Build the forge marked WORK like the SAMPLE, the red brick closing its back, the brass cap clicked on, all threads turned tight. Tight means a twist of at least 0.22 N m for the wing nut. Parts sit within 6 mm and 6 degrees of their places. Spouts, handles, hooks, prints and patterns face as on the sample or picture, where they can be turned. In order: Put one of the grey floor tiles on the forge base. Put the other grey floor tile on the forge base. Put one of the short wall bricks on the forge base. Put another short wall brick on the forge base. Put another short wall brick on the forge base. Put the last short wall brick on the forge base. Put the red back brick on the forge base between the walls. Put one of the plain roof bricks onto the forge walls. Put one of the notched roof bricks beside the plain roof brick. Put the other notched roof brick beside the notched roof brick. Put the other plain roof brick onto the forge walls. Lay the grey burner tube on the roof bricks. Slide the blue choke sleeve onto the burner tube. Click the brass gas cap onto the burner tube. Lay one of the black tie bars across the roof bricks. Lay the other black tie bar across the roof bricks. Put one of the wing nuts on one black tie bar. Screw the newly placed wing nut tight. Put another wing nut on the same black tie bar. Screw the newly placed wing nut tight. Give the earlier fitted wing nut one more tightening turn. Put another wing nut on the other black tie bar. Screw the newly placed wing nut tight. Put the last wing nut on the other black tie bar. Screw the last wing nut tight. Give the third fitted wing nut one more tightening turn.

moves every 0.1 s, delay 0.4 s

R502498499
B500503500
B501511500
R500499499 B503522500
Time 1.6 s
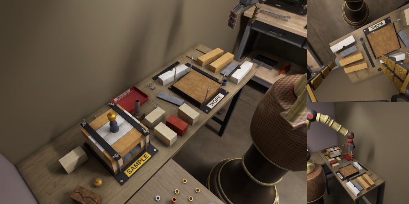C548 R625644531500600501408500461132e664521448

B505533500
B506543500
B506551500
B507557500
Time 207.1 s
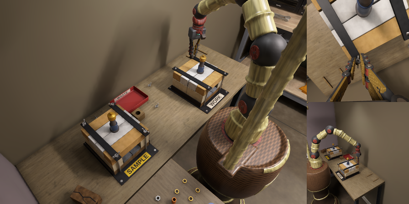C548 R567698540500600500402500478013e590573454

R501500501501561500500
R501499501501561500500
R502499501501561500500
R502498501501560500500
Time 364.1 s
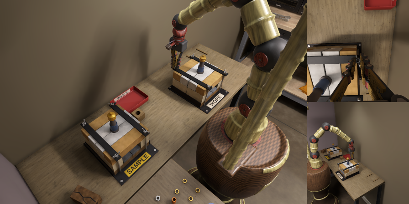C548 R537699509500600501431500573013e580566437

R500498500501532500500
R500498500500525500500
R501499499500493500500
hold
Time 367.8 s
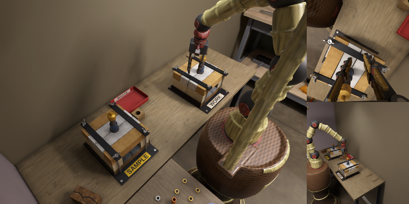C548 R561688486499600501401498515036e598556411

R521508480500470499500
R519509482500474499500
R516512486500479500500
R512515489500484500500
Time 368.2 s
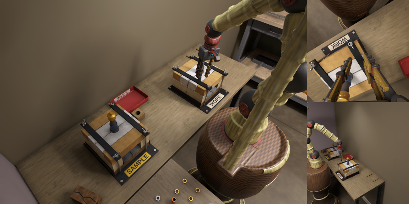C548 R572690475498600501408499462036e603554400

R508515493500490500500
R504512496500495499500
R502507498
R501502499500500500500
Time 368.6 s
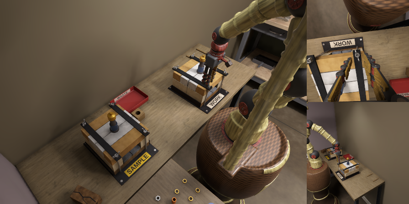C548 R579695469498600501426499432036e606555395

hold
hold
R501497499
R501497500
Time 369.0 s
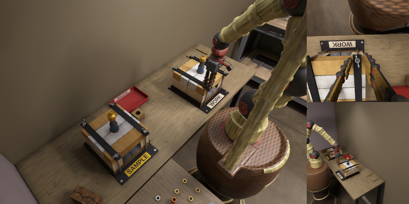C548 R580699467499600501431500427036e605556398

R501497500
hold
hold
hold
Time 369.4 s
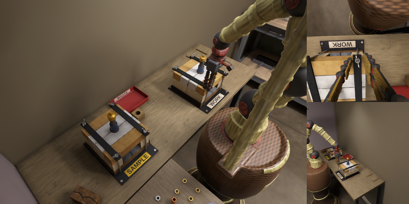C548 R580699467498600501431500428036e605556397

R501499499500500500464
hold
hold
hold
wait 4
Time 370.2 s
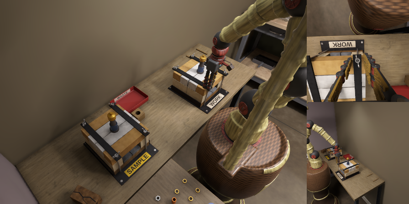C548 R580699467499600501431500428034e605555397

hold
hold
R500498499500506500500
R500498499500517500500
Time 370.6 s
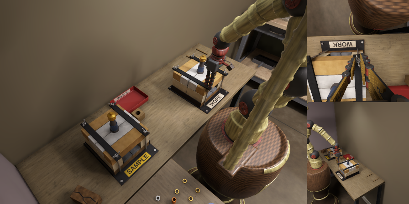C548 R581699467499600501431500428014e605555397

R500498499500526501500
R500498499499530501500
R500498499499531501500
R500498499499531500500
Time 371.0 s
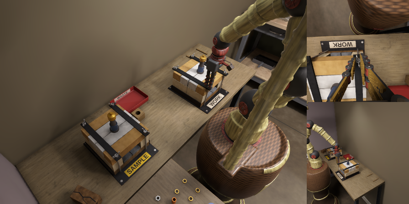C548 R581699467499600501429500430013e605555397

R500498499500531500500
R500498499500530500500
R500498499500530501500
R500498499500531501500
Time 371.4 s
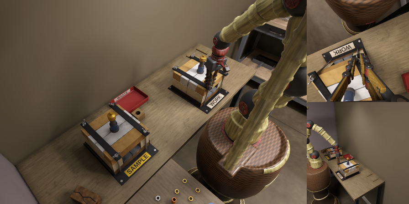C548 R581699467499600501407499462013e605555397

R500498499499531501500
R500498499499531501500
R500498499500531500500
R500498499500531500500
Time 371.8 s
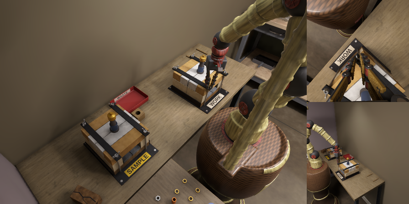C548 R581699467499600501400499503013e605555397

R500498499500526501500
R500498499500519501500
R500498499500513501500
R501498500500511501500
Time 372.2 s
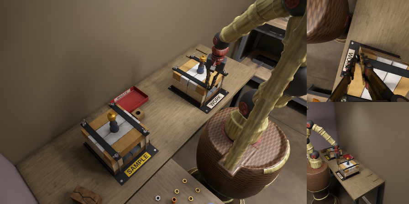C548 R581699467499600501411499545013e605555397

R501498500500511501500
R501498500500512500500
R500498500500512500500
R501498500500511500500
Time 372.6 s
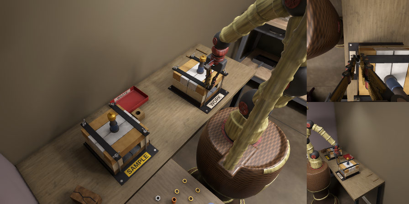C548 R580699467499600501427498568013e605555397

R501498499500511501500
R501498499500511501500
R501498500500511501500
R501498500500512501500
